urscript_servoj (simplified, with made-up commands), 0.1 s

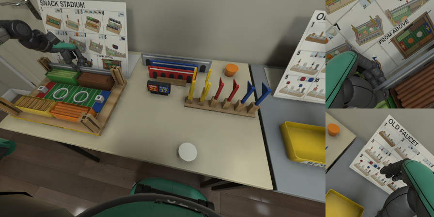R joints 110 104 -74 123 -89 79 -161, 402 -413 284, 0 0 -100, 100 2 0, 96, tips 15 -12 123, 21 106 124, 4 106 125, -13 107 122, -28 104 102. L joints 68 84 -65 86 92 -51 -3, 524 502 83, -7 -4 -100, -100 5 7, 5, tips 16 -37 125, 22 -58 124, 4 -57 122, -10 -40 66, -21 -39 59. Torso joints 224. Base. Head 13 48. Camera 139 18 461, 54 15 -83, 22 -97 -3
right: servoj([1.9237, 1.8096, -1.2973, 2.1419, -1.5578, 1.3781, -2.8096])
right: rq_move(0)
right: set_thumb([0.015, -0.012, 0.123])
right: set_index([0.021, 0.106, 0.124])
right: set_middle([0.004, 0.106, 0.125])
right: set_ring([-0.013, 0.107, 0.122])
right: set_little([-0.028, 0.104, 0.102])
left: servoj([1.1822, 1.4644, -1.1421, 1.4946, 1.5972, -0.8858, -0.0457])
left: rq_move(241)
left: set_thumb([0.016, -0.037, 0.125])
left: set_index([0.022, -0.058, 0.124])
left: set_middle([0.004, -0.057, 0.122])
left: set_ring([-0.010, -0.040, 0.066])
left: set_little([-0.021, -0.039, 0.059])
set_torso([0.224])
set_base([0.000, 0.000, 0.0000])
set_head([0.2248, 0.8368])

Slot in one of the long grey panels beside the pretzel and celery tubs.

left: servoj([1.1929, 1.4682, -1.1311, 1.4997, 1.5958, -0.9069, -0.0419])
left: rq_move(224)
left: set_thumb([0.016, -0.031, 0.125])
left: set_index([0.022, -0.063, 0.124])
left: set_middle([0.004, -0.063, 0.123])
left: set_ring([-0.011, -0.040, 0.066])
set_base([0.000, 0.000, -0.0001])
